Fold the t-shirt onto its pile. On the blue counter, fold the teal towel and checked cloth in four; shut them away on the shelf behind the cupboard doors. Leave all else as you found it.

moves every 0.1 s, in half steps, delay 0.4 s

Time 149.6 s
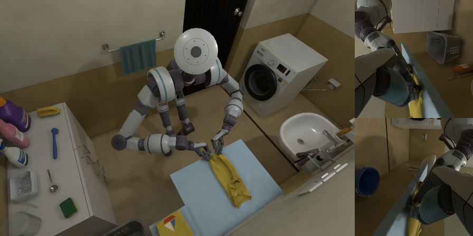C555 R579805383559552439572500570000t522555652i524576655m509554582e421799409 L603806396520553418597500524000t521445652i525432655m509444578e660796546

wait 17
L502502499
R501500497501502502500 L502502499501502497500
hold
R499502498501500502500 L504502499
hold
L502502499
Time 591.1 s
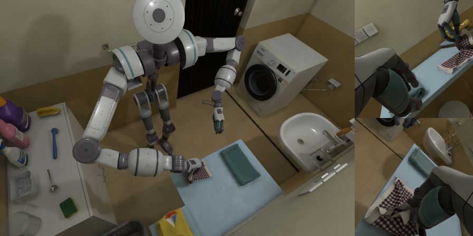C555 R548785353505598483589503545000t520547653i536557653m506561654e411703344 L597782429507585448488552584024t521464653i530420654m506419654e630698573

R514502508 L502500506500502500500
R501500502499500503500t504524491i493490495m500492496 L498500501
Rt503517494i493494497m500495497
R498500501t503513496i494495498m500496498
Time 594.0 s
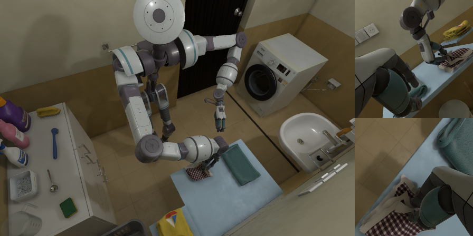C555 R570798365447570452564570531000t518546653i530560654m506562655e482700348 L600782433506585448490553584024t521464653i530420654m506419654e629692576

hold
hold
R501500502
hold
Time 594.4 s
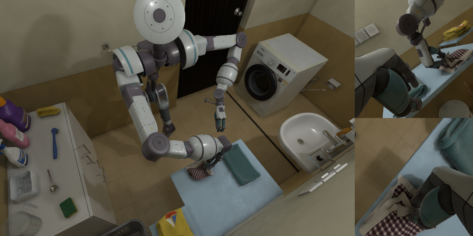C555 R573799366443566450561574529000t518546653i530560654m506562655e489701352 L600782433506585447490553584024t521464653i530420654m506419654e629692576

R501498502
hold
hold
hold
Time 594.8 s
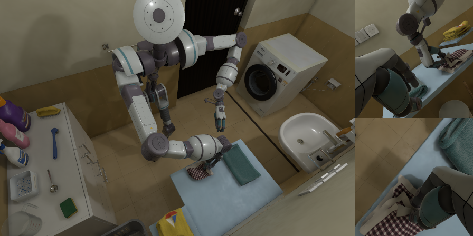C555 R573799366444566450561574529000t518546653i530560654m506562655e489701352 L600782433506585447490553584024t521464653i530420654m506419654e629692576

R505502502499500503500
R508502505498500505500
R509502507496500506500
R508500505496498506500
R509502507496498506500
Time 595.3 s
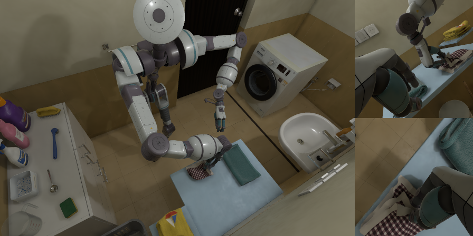C555 R573799366444566450561574529000t518546653i530560654m506562655e489701352 L600782433506585447490553584024t521464653i530420654m506419654e629692576

R508502505496500506500
R506502504
hold
hold
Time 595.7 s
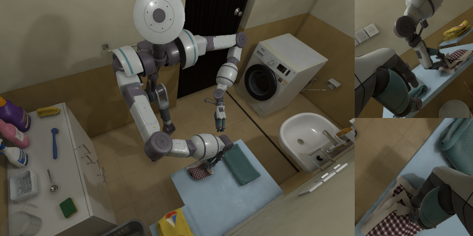C555 R574799367442563448558577528000t518546653i530560654m506562655e493701354 L600782433506585447490553584024t521464653i530420654m506419654e629692576

hold
hold
hold
R499500498
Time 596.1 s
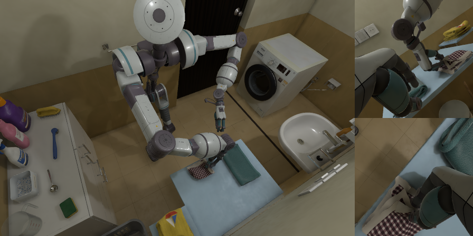C555 R576799368440560447556579526000t518546653i530560654m506562655e496702355 L600782433506585447490553584024t521464653i530420654m506419654e629692576

hold
hold
hold
R500498500t505512497i499494498m500496498
R500496500501500502500t504503499i500504501m499505499
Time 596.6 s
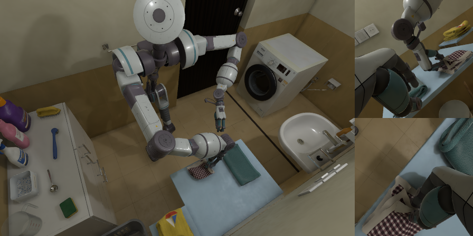C555 R575799368440560447556579526000t518546653i530560654m506562655e496702355 L600782433506585447490553584024t521464653i530420654m506419654e629692576

R500494500t504494500i500515501m500512500
R503496501t504491500i500513500m500512500
R503496501t503489500i500518499m500513500
R501496502t501494500i500510499
R501494502502500499500t500498500i500506500
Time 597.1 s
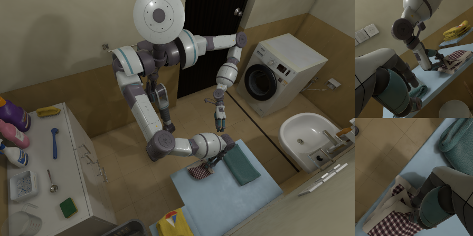C555 R575799368440560448555579526000t517546653i530561654m506565655e496702355 L600782433506585447490553584024t521464653i530420654m506419654e629692576

R503494501501500497500
R508492503501500497500
R513492506502500495500
R516492509504500494500
